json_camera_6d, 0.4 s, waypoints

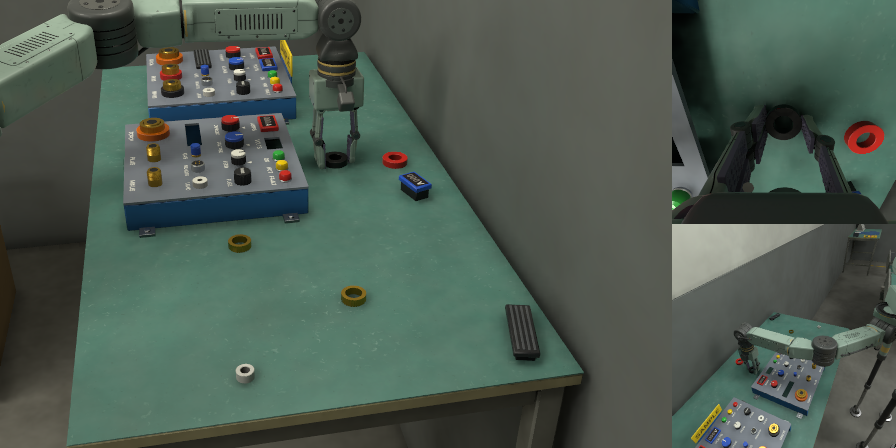R -1 -124 1436, -1 86 52, 98 -10 19, 42. Base. Camera 664, 1 -85 -52
{"arm": {"position": [-0.001, -0.124, 1.436], "rotation": [-0.213, -0.507, 0.835, 0.977, -0.101, 0.188], "gripper": 0.042}, "base": [0.000, 0.000, 0.000]}

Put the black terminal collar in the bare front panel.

{"arm": {"position": [-0.001, -0.124, 1.436], "rotation": [-0.213, -0.507, 0.835, 0.977, -0.101, 0.188], "gripper": 0.036}, "base": [0.000, 0.000, 0.000]}
